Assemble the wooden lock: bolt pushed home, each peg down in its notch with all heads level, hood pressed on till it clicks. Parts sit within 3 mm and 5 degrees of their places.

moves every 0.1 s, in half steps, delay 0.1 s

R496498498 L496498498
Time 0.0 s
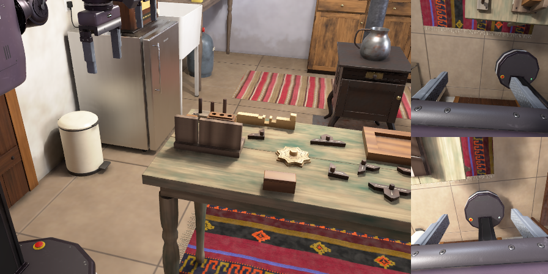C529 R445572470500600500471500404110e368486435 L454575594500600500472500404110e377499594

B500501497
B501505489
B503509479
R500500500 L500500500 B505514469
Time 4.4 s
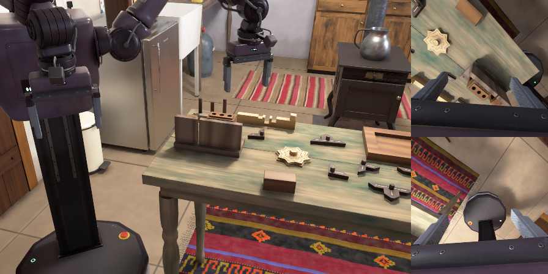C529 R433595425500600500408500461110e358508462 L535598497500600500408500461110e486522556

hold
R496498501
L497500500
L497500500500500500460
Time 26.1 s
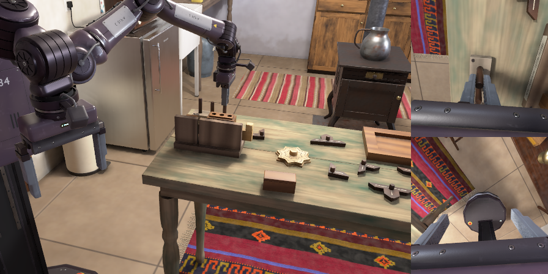C529 R446595381500600500428500431110e363508389 L525644574500600500471500404013e460546537

L497478500
L497456500e498476486
L496428493
L493410480
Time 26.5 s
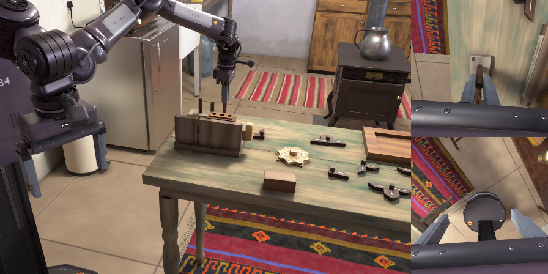C529 R447595381500600500428500431110e363508389 L525637574500600500471500404013e459541535

L490414455
L489428433
L486448414
L486464404
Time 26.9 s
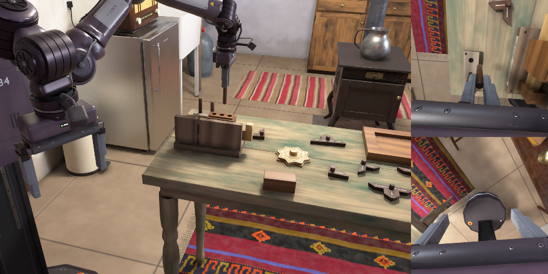C529 R446595381500600500428500431110e363508389 L524620563500600501471501404013e452529530

L485472400498498501500
L486472398
L486474398e484500512
L486474404e489512520
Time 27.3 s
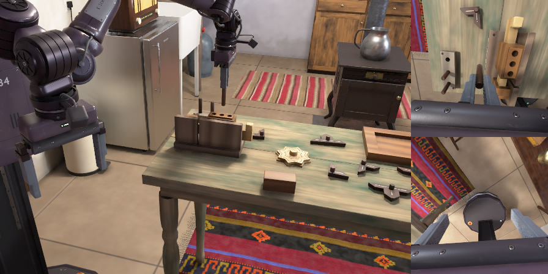C529 R447595381500600500428500431110e363508389 L521614540500600501472501404013e446525530

L487480427
L491486450
L493492474500498500500
L496496493
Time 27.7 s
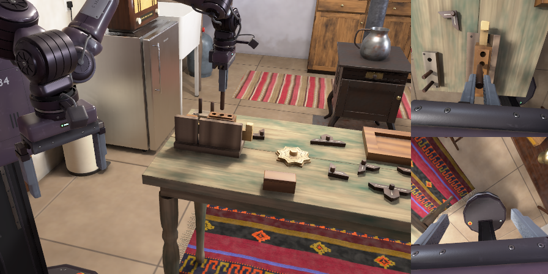C529 R446595381500600500428500431110e363508389 L520610526500600500472500404013e445526531

hold
hold
L498510501
L498522501
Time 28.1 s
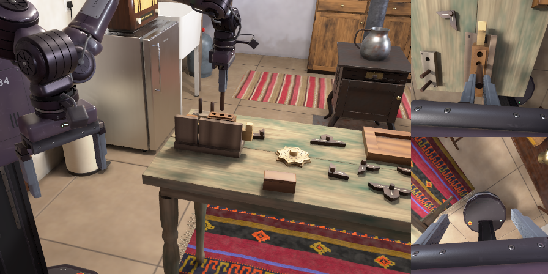C529 R446595381500600500428500431110e363508389 L520610526500600500473500404013e445526532

L497526503
L496528501
L497536500
L497546500
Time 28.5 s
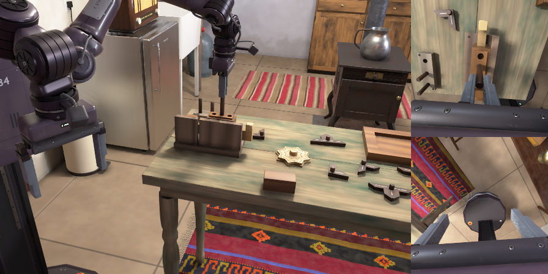C529 R447595381500600500428500431110e363508389 L520617526500600500473500404013e446529534

L497552500
L497552500
L497540500
L497526500
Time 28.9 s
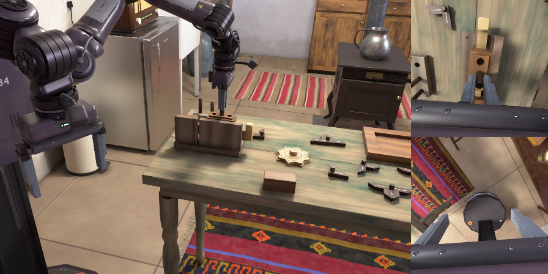C529 R447595381500600500428500431110e363508389 L520629526499600500473500404013e449534537

L497512500
hold
hold
hold
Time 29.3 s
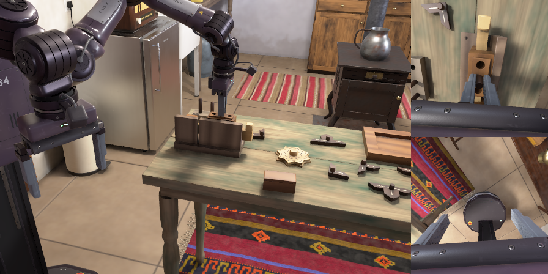C529 R446595381500600500428500431110e363508389 L520631526500600500473500404013e449535537

L497500500500502500522
hold
L497500500500500500500
hold
hold
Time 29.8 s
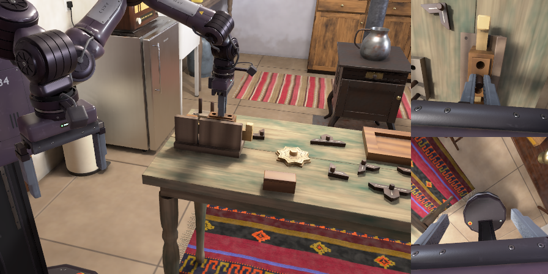C529 R446595381500600500428500431110e363508389 L520631526500600501472500404021e449535537

hold
hold
hold
hold
hold
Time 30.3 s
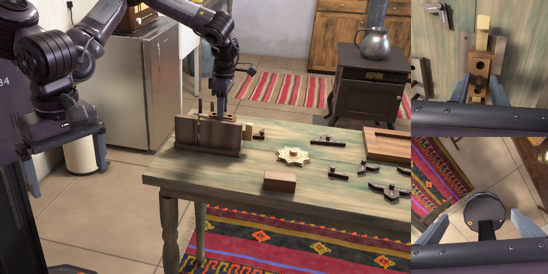C529 R446595381500600500428500431110e363508389 L520631526500600501472500404035e449535537

L497478500
L497458503
L495450510
L490456519
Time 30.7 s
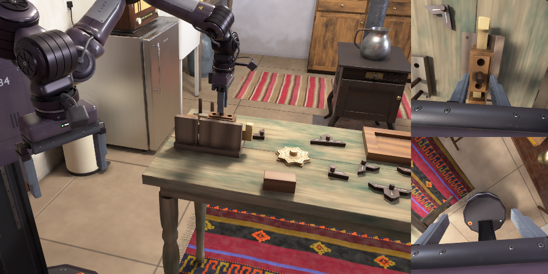C529 R447595381500600500428500431110e363508389 L520624527500600501472500404035e447532536

L481480543
L477506565
L473520585e481500509
L468526594e481502509
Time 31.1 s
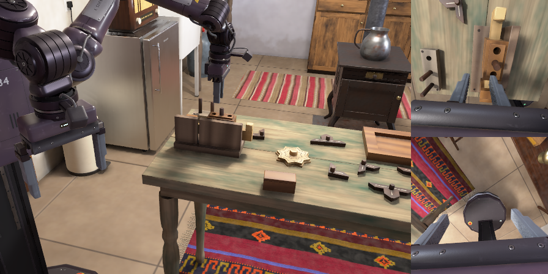C529 R447595381500600500428500431110e363508389 L515624540500600500472500404035e442531537

L466528598e485508513
L466528598e491510513
L465528597
L466528595
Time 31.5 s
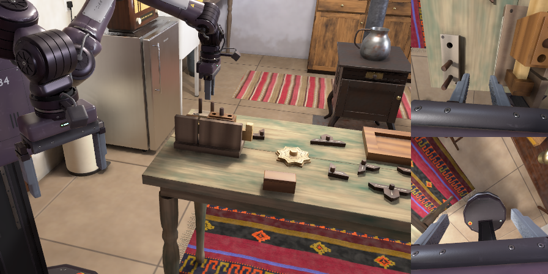C529 R446595381500600500428500431110e363508389 L508631562500600500472500404035e439533540

L468528591
L471528583
L480532560500500497500
L486538533
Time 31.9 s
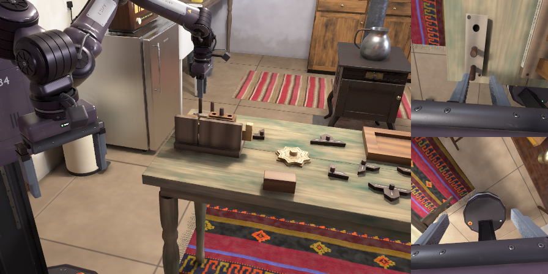C529 R447595381500600500428500431110e363508389 L502638579500600500472500404035e440537543

L493540514
L497538503
L497524500
hold
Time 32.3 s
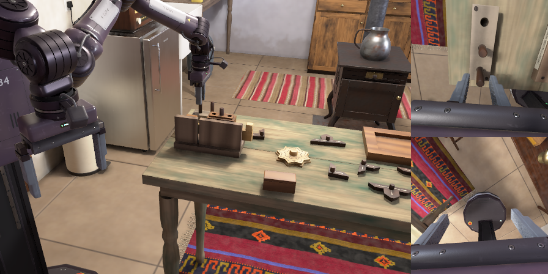C529 R447595381500600500428500431110e363508389 L502646581500600500472500404035e441541545

hold
hold
L497498500500500500466
hold
hold
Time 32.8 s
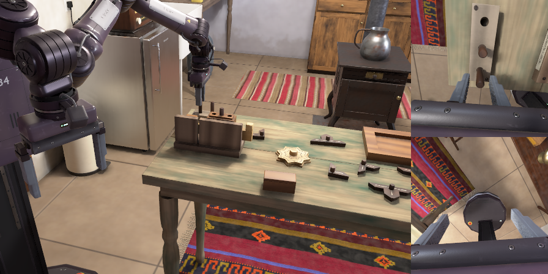C529 R446595381500600500428500431110e363508389 L502646581500600500472500404035e441541545

hold
hold
hold
L497486500
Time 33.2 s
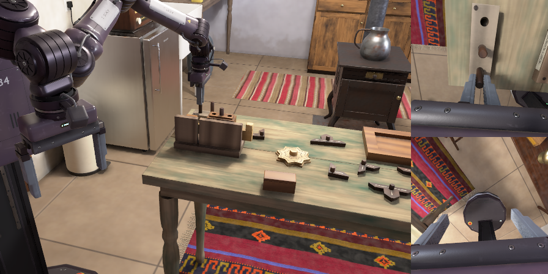C529 R447595381500600500428500431110e363508389 L502646581500600500472500404013e441541545

L497468500
L500452494
L502440487
L511440467
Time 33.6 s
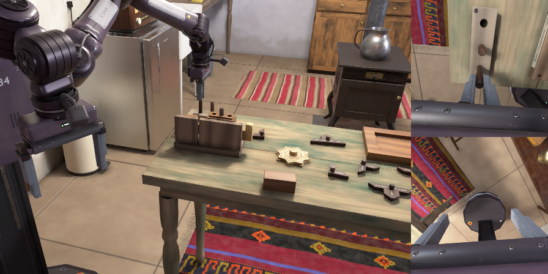C529 R447595381500600500428500431110e363508389 L502639580500600500472500404013e439537543

L521448442
L527454424
L532454417
L533456413
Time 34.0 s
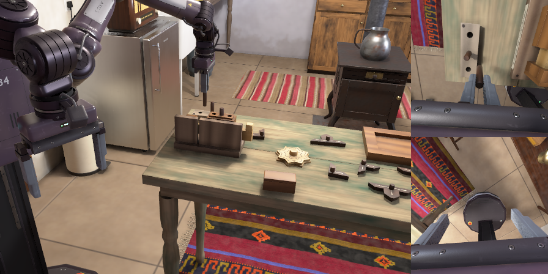C529 R447595381500600500428500431110e363508389 L508627567500600501472501404013e439531539

L533456413e519482476
L533454413
L532454412
L532456412
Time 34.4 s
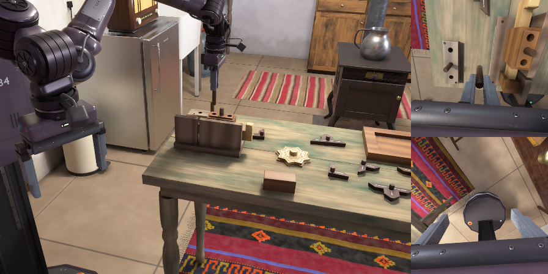C529 R447595381500600500428500431110e363508389 L516617547500600501472501404013e442527534

L532456414
L530460421
L526468432
L516484452
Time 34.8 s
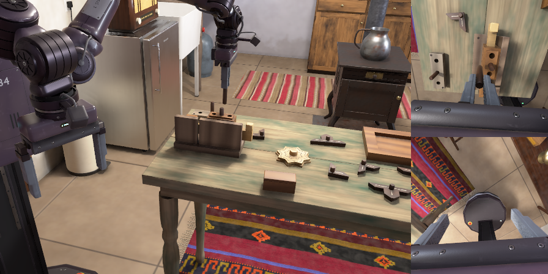C529 R447595381500600500428500431110e363508389 L524609529500600500472501404013e448525528

L508504472
L501510489
L499506498
hold
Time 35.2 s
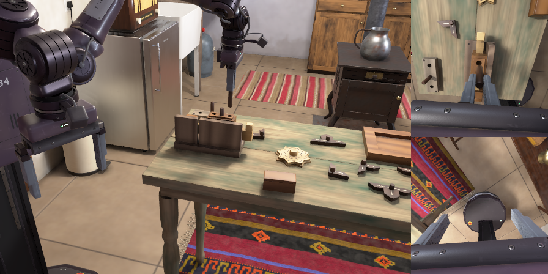C529 R447595381500600500428500431110e363508389 L526609524500600500472500404013e450526528

hold
hold
L497514500
L497530503e513510502
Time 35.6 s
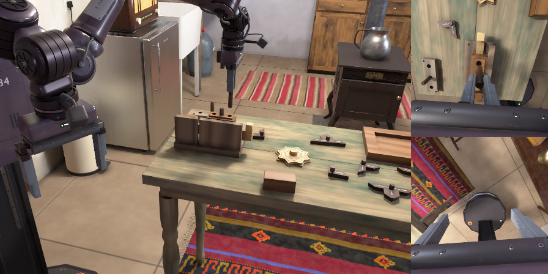C529 R446595381500600500428500431110e363508389 L526610524500600500472500404013e450527529

L497534503501500502500
L496530501
L497534500
L497540500
